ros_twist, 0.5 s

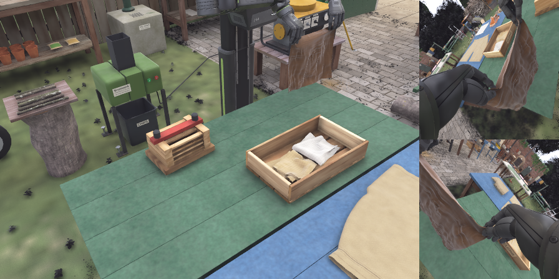R 447 -136 293, 1 0 -100, 98 22 1, 0, tips 14 39 105, 18 46 107, 3 37 104, -11 38 103, -24 39 92. L 450 97 295, 1 -1 -100, -78 63 -1, 0, tips 15 -37 102, 20 -47 105, 4 -45 105, -11 -40 102, -23 -42 92. Base. Camera 1391 -1245 858, -66 44 -60, 59 80 -6

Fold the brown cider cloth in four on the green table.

right_twist: {linear: {x: -0.007, y: -0.001, z: 0.000}, angular: {x: -0.01, y: 0.00, z: -0.01}}
right_gripper: {position: 0.001}
right_thumb: {thumb_x: 0.000, thumb_y: 0.000, thumb_z: 0.000}
right_index: {index_x: 0.000, index_y: 0.000, index_z: 0.000}
right_middle: {middle_x: 0.000, middle_y: 0.000, middle_z: 0.000}
right_ring: {ring_x: 0.000, ring_y: 0.000, ring_z: 0.000}
right_little: {little_x: 0.000, little_y: 0.000, little_z: 0.000}
left_twist: {linear: {x: -0.006, y: -0.001, z: 0.000}, angular: {x: 0.01, y: 0.01, z: -0.01}}
left_gripper: {position: 0.001}
left_thumb: {thumb_x: 0.000, thumb_y: 0.000, thumb_z: 0.000}
left_index: {index_x: 0.000, index_y: 0.000, index_z: 0.000}
left_middle: {middle_x: 0.000, middle_y: 0.000, middle_z: 0.000}
left_ring: {ring_x: 0.000, ring_y: 0.000, ring_z: 0.000}
left_little: {little_x: 0.000, little_y: 0.000, little_z: 0.000}
cmd_vel: {linear: {x: 0.000, y: 0.000}, angular: {z: 0.000}}
